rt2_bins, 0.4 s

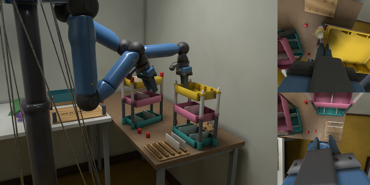R 421 -125 323, 42 12 -90, 26 -97 0, 34. L 683 -37 282, 10 -4 -99, -1 -100 4, 7. Base. Camera -144 -1189 636, 40 88 -27, 91 -42 -1

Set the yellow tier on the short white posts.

0 128 128 128 128 128 128 162 128 128 126 129 128 128 174 128 128 128
